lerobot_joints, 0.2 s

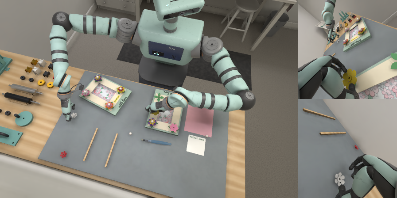R joints 100 96 -106 103 -103 35 -165, 551 -399 31, 0 0 -100, 98 19 0, 29, tips 13 11 90, 13 68 91, 6 36 63. L joints 86 57 -63 120 103 -67 27, 443 26 80, 1 0 -100, -29 96 -1, 21, tips 14 -16 91, 14 -62 92, 5 -37 56. Torso joints 176. Base. Camera 814 55 911, -46 -8 -88, -25 97 4
{"right_j1.pos": 100.1, "right_j2.pos": 95.6, "right_j3.pos": -105.9, "right_j4.pos": 103.4, "right_j5.pos": -102.8, "right_j6.pos": 34.7, "right_j7.pos": -165.4, "right_grip.pos": 36, "right_thumb_x.pos": 13.2, "right_thumb_y.pos": 11.0, "right_thumb_z.pos": 90.5, "right_index_x.pos": 12.9, "right_index_y.pos": 68.3, "right_index_z.pos": 91.2, "right_middle_x.pos": 5.6, "right_middle_y.pos": 36.3, "right_middle_z.pos": 62.6, "left_j1.pos": 85.8, "left_j2.pos": 56.8, "left_j3.pos": -62.8, "left_j4.pos": 119.8, "left_j5.pos": 102.5, "left_j6.pos": -66.9, "left_j7.pos": 27.2, "left_grip.pos": 26, "left_thumb_x.pos": 13.8, "left_thumb_y.pos": -15.9, "left_thumb_z.pos": 90.5, "left_index_x.pos": 14.1, "left_index_y.pos": -61.9, "left_index_z.pos": 92.0, "left_middle_x.pos": 5.4, "left_middle_y.pos": -36.8, "left_middle_z.pos": 55.5, "t1.pos": 175.7, "forward.pos": 0.0, "left.pos": 0.0, "turn_left.pos": 0.0}

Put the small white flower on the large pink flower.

{"right_j1.pos": 100.1, "right_j2.pos": 95.5, "right_j3.pos": -105.9, "right_j4.pos": 103.3, "right_j5.pos": -102.8, "right_j6.pos": 34.7, "right_j7.pos": -165.4, "right_grip.pos": 36, "right_thumb_x.pos": 13.2, "right_thumb_y.pos": 10.8, "right_thumb_z.pos": 90.2, "right_index_x.pos": 12.8, "right_index_y.pos": 68.3, "right_index_z.pos": 91.2, "right_middle_x.pos": 5.6, "right_middle_y.pos": 36.3, "right_middle_z.pos": 62.8, "left_j1.pos": 85.1, "left_j2.pos": 58.2, "left_j3.pos": -62.5, "left_j4.pos": 129.9, "left_j5.pos": 104.3, "left_j6.pos": -66.9, "left_j7.pos": 26.5, "left_grip.pos": 7, "left_thumb_x.pos": 13.7, "left_thumb_y.pos": -18.7, "left_thumb_z.pos": 89.5, "left_index_x.pos": 14.7, "left_index_y.pos": -57.6, "left_index_z.pos": 90.8, "left_middle_x.pos": 5.4, "left_middle_y.pos": -36.8, "left_middle_z.pos": 55.4, "t1.pos": 175.7, "forward.pos": 0.0, "left.pos": 0.0, "turn_left.pos": 0.0}
